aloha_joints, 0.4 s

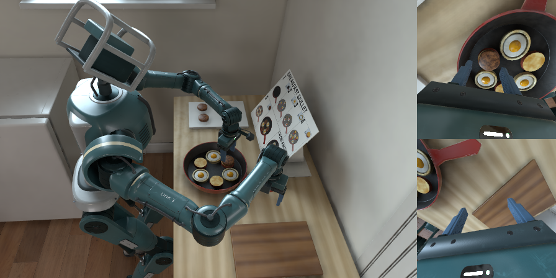R joints 83 44 -80 88 -95 94 -11, 520 -238 143, 1 1 -100, 81 -58 0, 90. L joints 69 21 -78 92 70 -95 24, 455 48 64, 0 0 -100, -70 -71 -1, 62. Torso joints 380. Base. Camera 190 -853 1068, 14 70 -70, 99 -16 3
[1.198, 0.359, -1.353, 1.613, 1.220, -1.665, 0.422, 0.56, 1.447, 0.766, -1.402, 1.528, -1.665, 1.635, -0.197, 0.82, 0.380, 0.000, 0.000, 0.000]

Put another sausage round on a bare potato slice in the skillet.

[1.213, 0.604, -1.309, 1.815, 1.289, -1.695, 0.441, 0.64, 1.448, 0.766, -1.402, 1.528, -1.664, 1.637, -0.197, 0.82, 0.380, 0.000, 0.000, 0.000]
